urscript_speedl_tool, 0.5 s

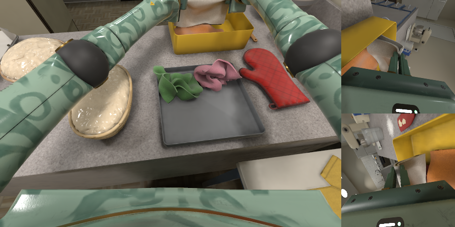R 239 278 702, -3 50 87, 2 87 -50, 12. L 35 271 660, 27 35 90, 10 -94 34, 5. Base. Head 0 60. Camera 417, 0 87 50, 100 0 0

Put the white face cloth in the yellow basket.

speedl(in_tool([0.008, 0.059, -0.031, -0.26, 0.00, 0.00]), a=5) # right
rq_move(237) # right
speedl(in_tool([-0.023, -0.046, -0.030, 0.30, 0.00, 0.00]), a=5) # left
rq_move(249) # left
set_base([0.000, 0.000, 0.000])
set_head([0.00, 0.00])
